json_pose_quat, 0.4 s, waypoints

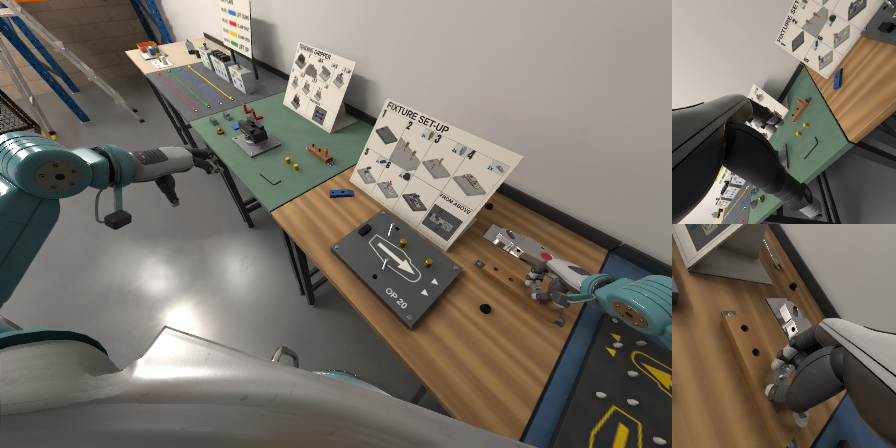R 449 -395 48, 0 0 -100, 100 -7 0, 18, tips 15 30 124, 24 62 125, 6 63 124. L 399 418 242, 36 18 -91, -85 46 -25, 96, tips 15 12 123, 21 -106 124, 4 -106 125. Base. Camera 112 20 576, 60 16 -78, 26 -97 0
{"right": {"position": [0.449, -0.395, 0.048], "rotation": [0.001, -0.731, -0.682, -0.001], "gripper": 0.018, "thumb": [0.015, 0.030, 0.124], "index": [0.024, 0.062, 0.125], "middle": [0.006, 0.063, 0.124]}, "left": {"position": [0.399, 0.418, 0.242], "rotation": [0.208, -0.521, 0.827, -0.020], "gripper": 0.096, "thumb": [0.015, 0.012, 0.123], "index": [0.021, -0.106, 0.124], "middle": [0.004, -0.106, 0.125]}, "base": [0.000, 0.000, 0.000]}

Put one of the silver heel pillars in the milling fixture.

{"right": {"position": [0.454, -0.380, 0.078], "gripper": 0.003, "thumb": [0.016, 0.040, 0.121], "index": [0.022, 0.056, 0.123], "middle": [0.006, 0.058, 0.122]}}
